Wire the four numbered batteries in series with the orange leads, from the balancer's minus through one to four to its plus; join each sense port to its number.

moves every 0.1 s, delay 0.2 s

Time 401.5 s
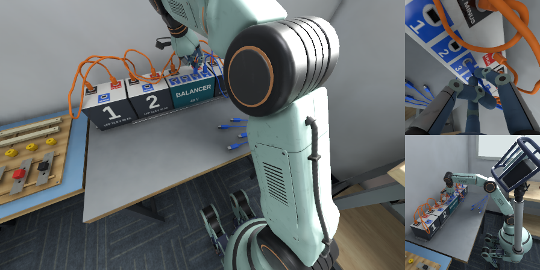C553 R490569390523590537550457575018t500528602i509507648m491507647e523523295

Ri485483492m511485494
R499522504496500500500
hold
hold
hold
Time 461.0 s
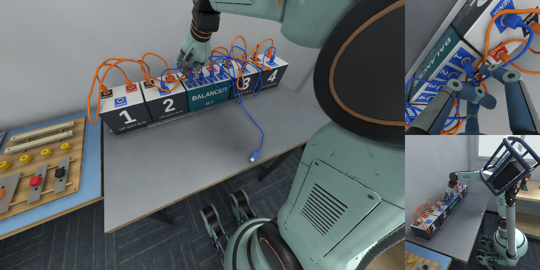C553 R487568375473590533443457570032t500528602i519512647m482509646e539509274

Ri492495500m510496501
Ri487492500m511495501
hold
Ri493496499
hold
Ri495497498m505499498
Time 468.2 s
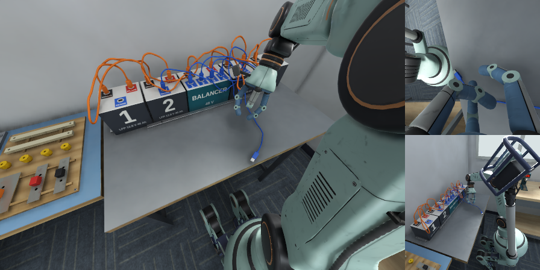C553 R535581332469586459532550581031t500528602i518510647m482511647e544509274

R532522478495505500500
R527522478
R519520481500499499500
R509513489
R503505496
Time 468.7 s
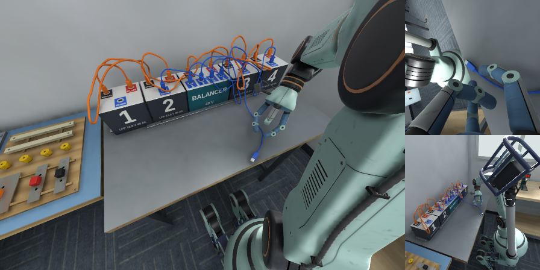C553 R552592321459576450546565560031t500528602i518510647m482511647e547510278

hold
R500500500
hold
R498502497
R495505493
R492508488
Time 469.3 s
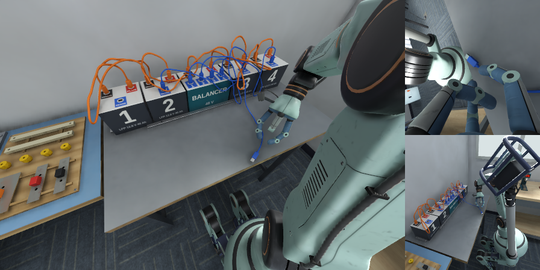C553 R554595318461577449546564561031t500528602i518510647m482511647e547510277

R490511485
R489514485500499499500
R490517486
R493516489
R496514493
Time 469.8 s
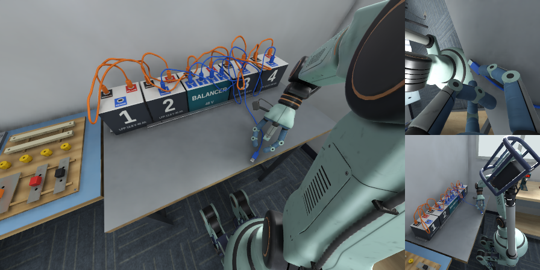C553 R550601311461577449546564561031t500528602i518510647m482511647e545509273

R498509497
hold
hold
Ri498500500m502500500
Ri487493499m514493499
Ri488494501
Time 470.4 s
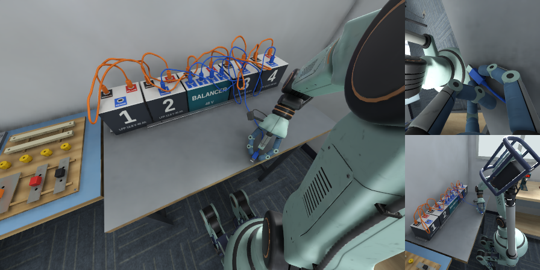C553 R548606308462577449546564561030t500528602i518510646m482510646e545509273

Ri487493498
Ri482493494
Ri480493491
Ri482495493m511498496
Ri485498494m513498494
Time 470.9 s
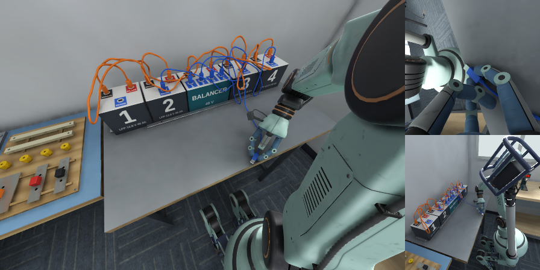C553 R548607308462577449546564561022t500528602i512503649m485505649e545509273

Ri488501496m515498494
Rm515497494
hold
hold
R492494509
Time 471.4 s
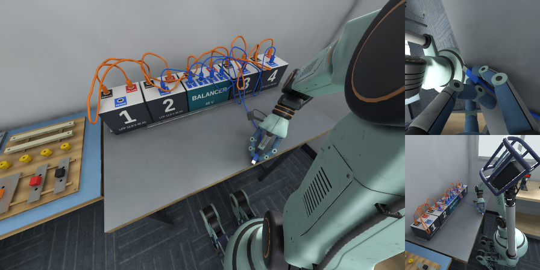C553 R548606308462577449546564561021t500528602i510502649m483505650e545509273

R482488519
R471483524
R463480525
R459478523
R457478521501500501500
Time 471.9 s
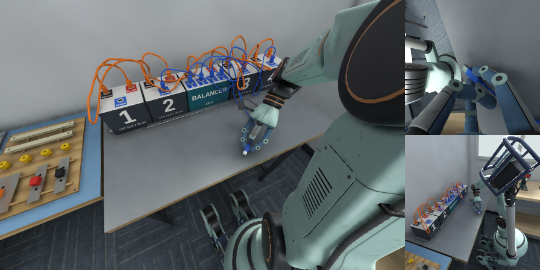C553 R538601316462577449546564562021t500528602i510502649m483505650e544509274

R457479517506498500500
R458480514513496499500
R459481512519494498500
R459482510522492498500
R459482509523491498500
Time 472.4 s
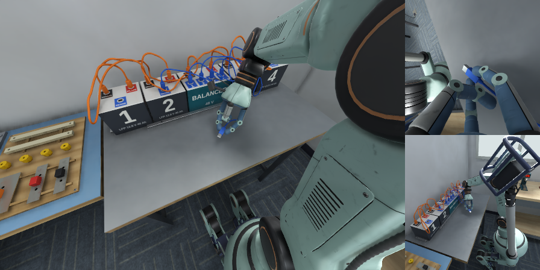C553 R515590326466584457544554572021t500528602i510502649m483505650e542508271

R460482509523491497500
R459483509524491497500
R457484508525490497500
R458485507524490497500
R458485507524490498500
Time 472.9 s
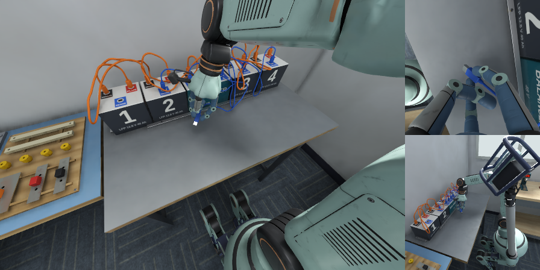C553 R495581331476596488533520592021t500528602i510502649m483505650e545506260

R457486507524490498500
R457487506524490497500
R457488506524490497500
R457489506523490498500
R457490506523490498500
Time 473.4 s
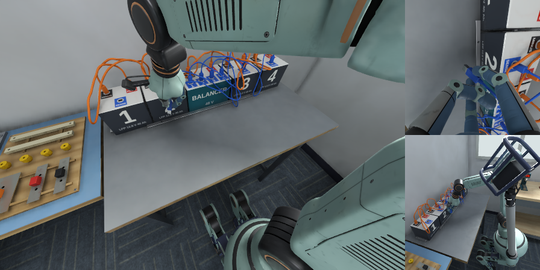C553 R469573336480593531513471595021t500528602i510502649m483505650e549505260

R457491506524490497500
R457493506524490497500
R456494507523491497500
R453496509515494499500
R451498510507497500500
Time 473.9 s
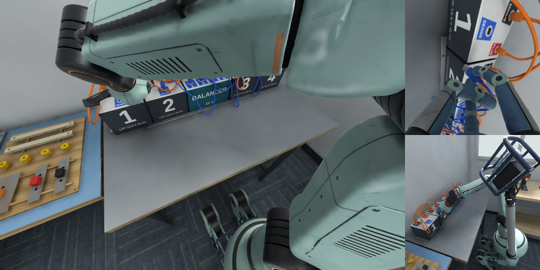C553 R445567340476573564494433574021t500528602i510502649m483505650e542507266

R459502510
R472503508
R486502504
R496501501
hold
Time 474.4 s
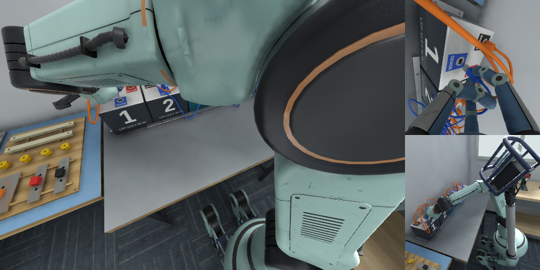C553 R426567344474567570491426567021t500528602i510502649m483505650e524513272

hold
hold
hold
hold
R501506501501497497500
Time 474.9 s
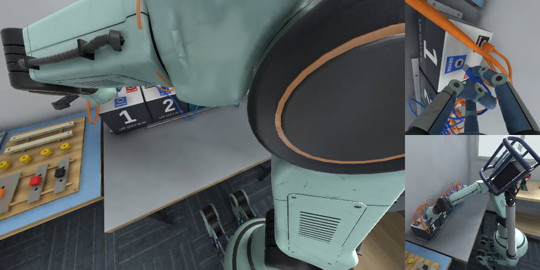C553 R424567344474566570491426567021t500528602i510502649m483505650e523513272

R502511501501494495500
R501511501500495497500
R500508500
R500506499
R500504499
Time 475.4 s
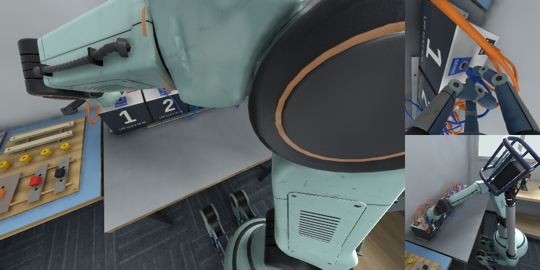C553 R425571345473567569484426566021t500528602i510502649m483505650e523513273

R500503500
hold
hold
hold
hold
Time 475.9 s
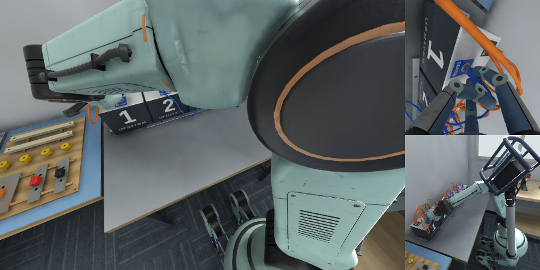C553 R425573345472567569484426565022t500528602i510503649m484505650e523513273

R500505500
R500508500
R499510500
R499511501
R499509501
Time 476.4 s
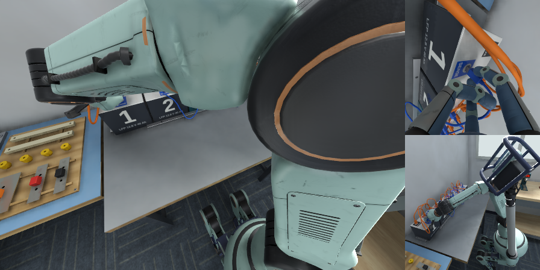C553 R425574344472567569484426565022t500528602i511505649m484507650e523513273

hold
hold
hold
hold
Ri506504500m498501500
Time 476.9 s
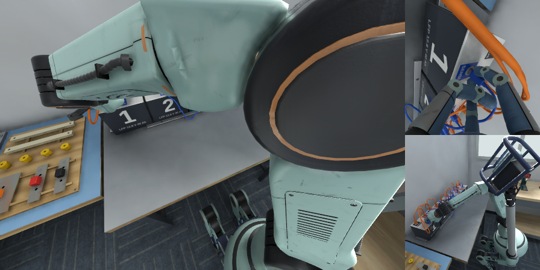C553 R425576344472567569484426565022t500528602i511505649m484507650e522513273

Ri513508500m496502500
Ri512507499m495503500
Ri510505500
Ri500500501m500500501
Ri497498500m502500499
Ri496499499m502500498
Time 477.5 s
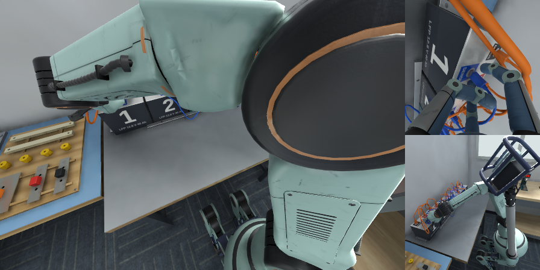C553 R425576344473567569484426566035t500528602i523512649m479510650e522513273

Ri498500498m501501497
Rm500502496
Rm500504496
Rm500504496
Rm501503498
